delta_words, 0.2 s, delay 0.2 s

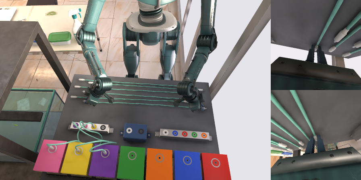R -266 866 477, -57 82 4, -8 0 -100, 10. L 340 866 434, 58 81 -4, 7 0 100, 11. Base. Camera 881, -1 85 53, 100 1 0

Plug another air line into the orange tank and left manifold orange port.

R right 1 up 9 near 3 tipnear 1 cw 1 tipright 1 close 10 L left 2 up 10 near 2 tipnear 1 ccw 1 tipleft 2 close 10 B500500500
